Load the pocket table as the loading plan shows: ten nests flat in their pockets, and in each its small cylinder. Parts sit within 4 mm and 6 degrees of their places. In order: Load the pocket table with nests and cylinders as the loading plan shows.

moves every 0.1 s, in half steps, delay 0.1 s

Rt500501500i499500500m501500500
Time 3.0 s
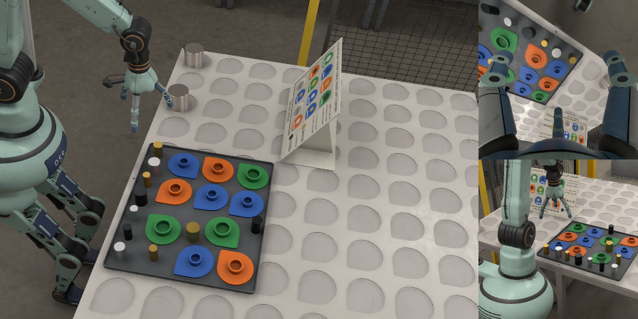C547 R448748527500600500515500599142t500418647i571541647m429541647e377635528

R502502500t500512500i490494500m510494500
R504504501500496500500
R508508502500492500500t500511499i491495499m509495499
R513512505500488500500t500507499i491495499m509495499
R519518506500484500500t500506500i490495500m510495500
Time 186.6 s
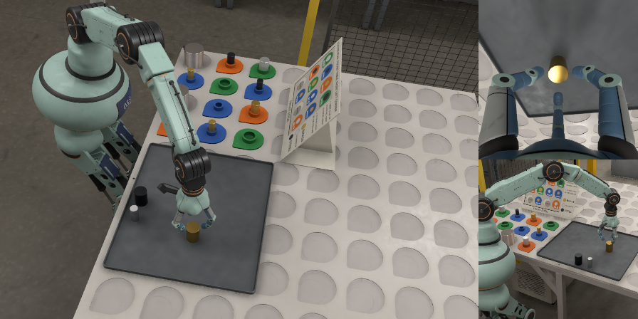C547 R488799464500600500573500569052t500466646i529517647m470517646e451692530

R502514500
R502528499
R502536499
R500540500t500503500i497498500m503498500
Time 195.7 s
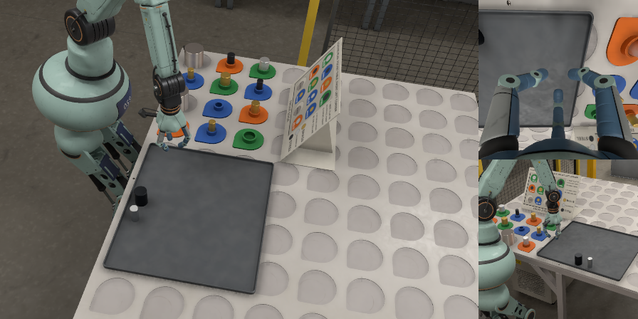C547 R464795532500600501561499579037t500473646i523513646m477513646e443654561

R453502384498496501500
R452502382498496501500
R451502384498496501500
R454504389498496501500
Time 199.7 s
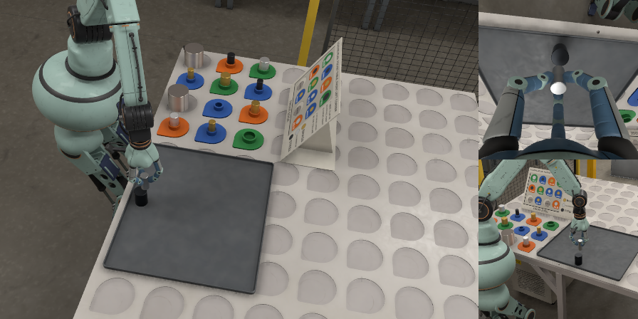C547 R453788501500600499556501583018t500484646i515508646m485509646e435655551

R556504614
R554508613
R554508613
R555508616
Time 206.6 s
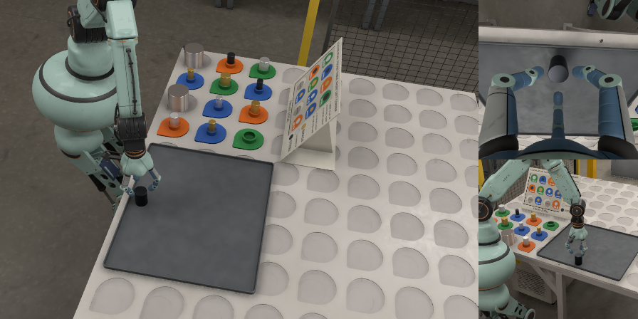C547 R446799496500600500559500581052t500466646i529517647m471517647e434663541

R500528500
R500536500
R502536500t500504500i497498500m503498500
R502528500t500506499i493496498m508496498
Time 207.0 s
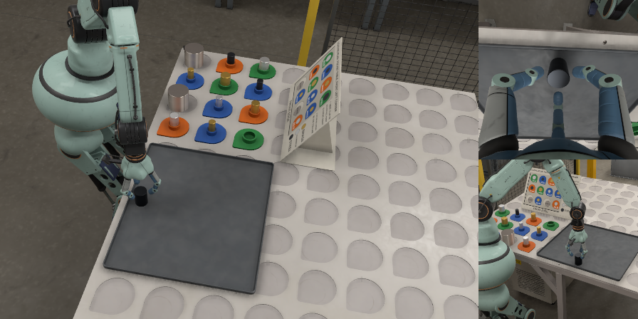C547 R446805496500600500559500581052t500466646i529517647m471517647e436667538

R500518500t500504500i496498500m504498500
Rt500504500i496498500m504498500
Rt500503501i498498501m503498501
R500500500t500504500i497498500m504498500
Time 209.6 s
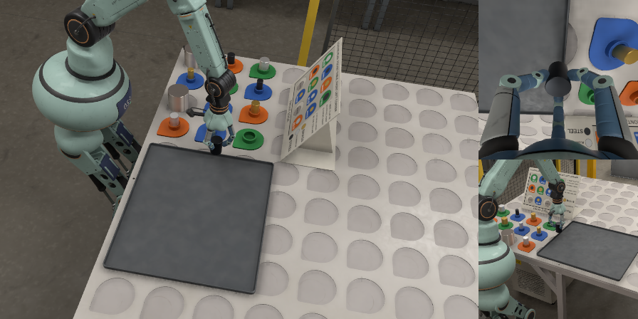C547 R508799551499600500560501580033t500476646i521512646m479513646e464665574

R591492579500502498500
R582496570
R570498560
R557500548
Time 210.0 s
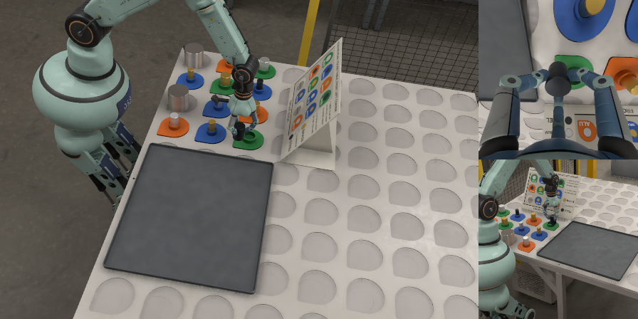C547 R526798566499600499561501579033t500476646i521512646m479513646e472670582

R543502537
R528504523
R514506511
R505504503
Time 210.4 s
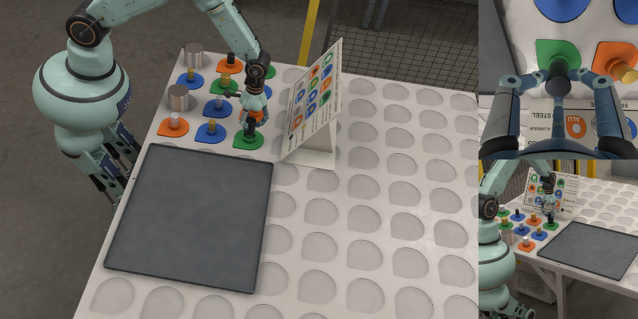C547 R533800572500600500561501580033t500476646i521512646m479513646e475673585

hold
R500496500
hold
R500498500
R498506500500500498500
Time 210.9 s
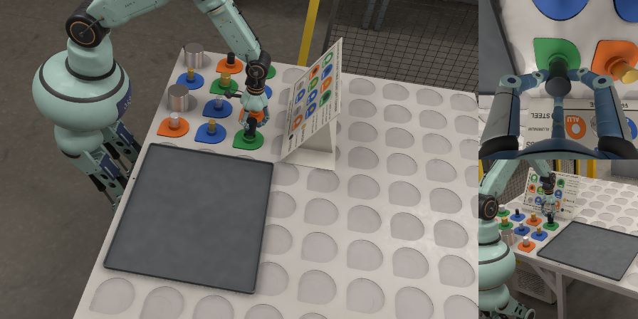C547 R533800572500600500561500580033t500476646i521512646m479513646e475674585

R498514501501500496500
R498518501
R500516500
R500518500
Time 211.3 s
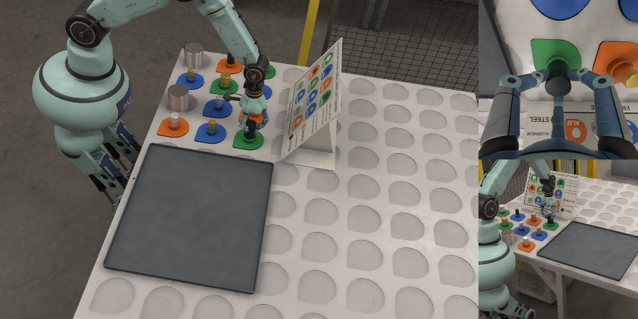C547 R533805572502600500561499580033t500476646i521512646m479513646e476676585

R500522500t500519491i476487486m524484486
R500520500t500507498i491495497m509494497
R500510500t500499500i501500500m499500500
Rt500497500i503501500m498502500
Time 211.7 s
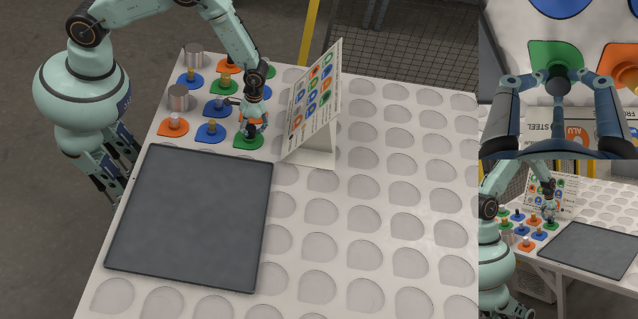C547 R533809572502600500561499580035t500474646i522513646m478513647e478678584

R498500500t500495500i504502500m496502500
Rt500493500i506504500m494503500
Rt500495500i505503500
hold
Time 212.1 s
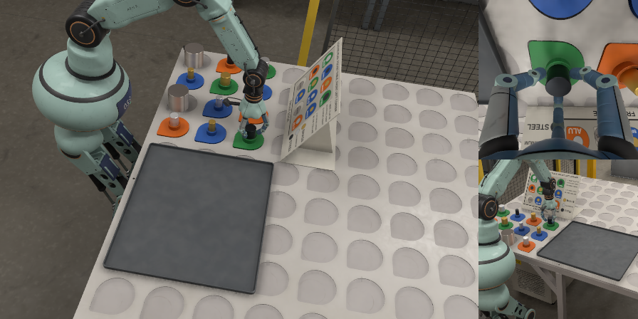C547 R533809572502600500561499580048t500467646i527516646m472516647e478678584

hold
R498494501
R496486501
R489472502
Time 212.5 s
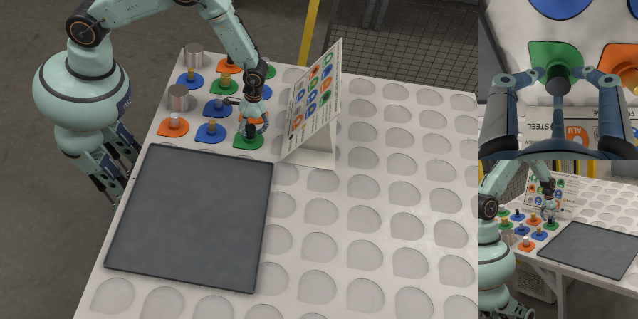C547 R532807572502600500561499580050t500467646i528517646m471517647e477677585

R481460504t500493501i506503501m495503500
R472444508t500481501i516509501m484509500
R461434509t500476500i521512500m478512499
R455426510500500502500m483510499
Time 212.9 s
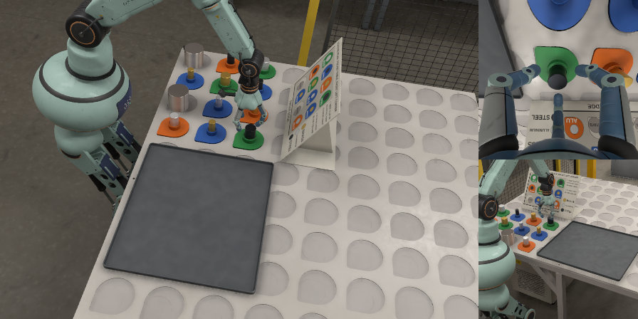C547 R526796574502600500561499580080t500451647i541523647m459524647e470667586

R450420511m491505499
R448422512
R448424512
R453432509
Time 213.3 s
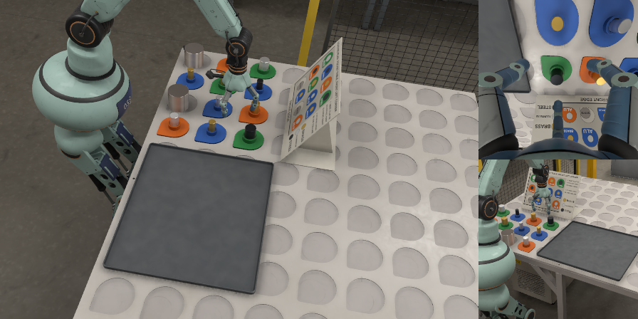C547 R515779576502600500561499579099t500442646i550529646m450529646e456653589

R457440508501500504500
R463452508
R468460507
R474470506
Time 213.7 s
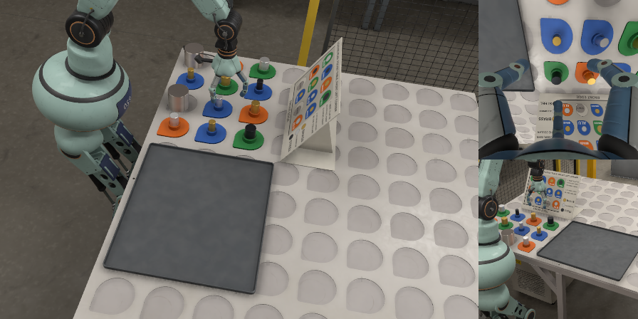C547 R507768578501600500561500579099t500442646i550529646m450529646e444645591

R480480506
R489492504
R494500501
hold
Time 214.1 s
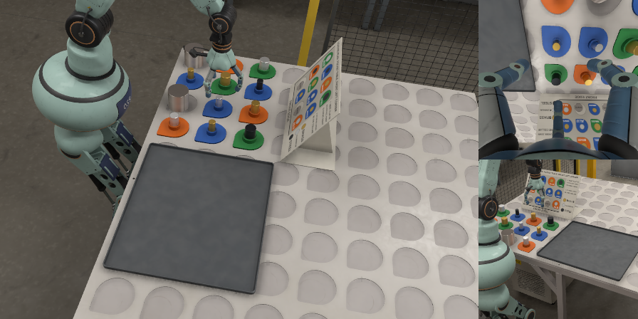C547 R504765578500600500561500579099t500442646i550529646m450529646e441643592

R500502500
hold
hold
hold
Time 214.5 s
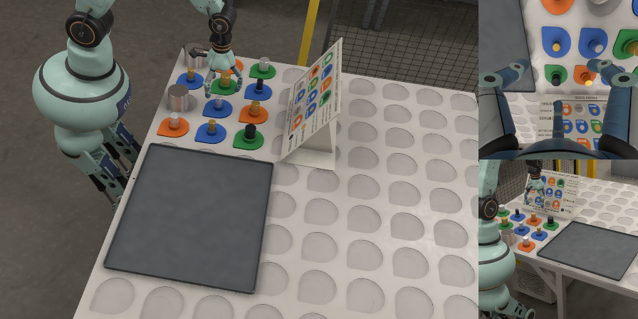C547 R504765578500600500561500579099t500442646i550529646m450529646e441643592

hold
hold
hold
hold
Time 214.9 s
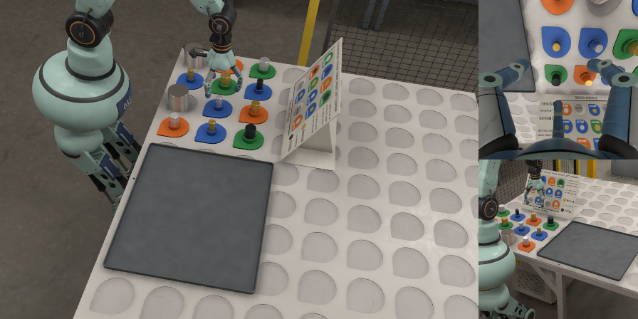C547 R504765578500600500561500579099t500442646i550529646m450529646e441643592

done
